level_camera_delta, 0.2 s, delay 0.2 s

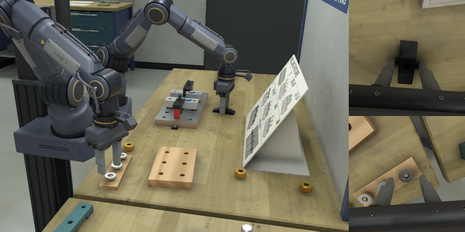R -166 499 874, 0 100 0, -57 0 -82, 47. L 209 542 1417, 0 100 0, -38 0 -92, 45. Base. Camera 559, 1 38 93, 100 -1 0

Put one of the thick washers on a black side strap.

R500500500 L500502500500500500471
